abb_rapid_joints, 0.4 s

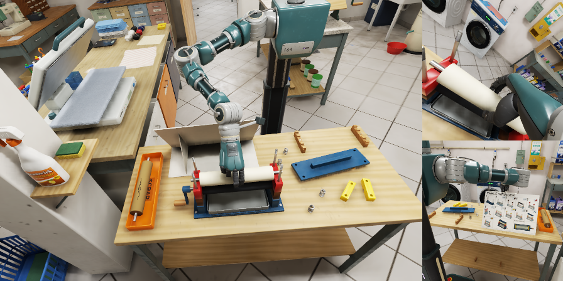R joints 75 59 -85 90 60 -51 36, 633 -288 1001, 0 -2 -100, 100 7 0, 44, tips 16 16 125, 24 75 125, 7 75 125, -10 43 56, -22 42 51. Torso joints 798. Base. Camera 1078 -307 1630, -70 -8 -71, -2 99 -10
MoveAbsJ [74.6,59.2,-85.1,90.1,59.7,-50.6,36.3], vmax, fine, tool0;
g_MoveTo 43.7;
Set_thumb [15.6,16.2,124.5];
Set_index [24.3,74.9,125.4];
Set_middle [6.7,75.0,125.4];
Set_ring [-10.2,43.2,56.1];
Set_little [-21.9,41.5,50.9];
Set_torso [798.0];
Set_base [0.0,0.0,0.0];

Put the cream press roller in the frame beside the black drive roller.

MoveAbsJ [73.8,59.0,-85.1,89.9,58.8,-49.7,36.8], vmax, fine, tool0;
g_MoveTo 30.5;
Set_thumb [15.7,15.1,124.5];
Set_index [24.2,73.8,125.4];
Set_middle [6.7,73.8,125.3];
Set_ring [-10.4,43.4,55.9];
Set_little [-21.4,41.3,51.0];
Set_base [0.0,-0.1,0.0];
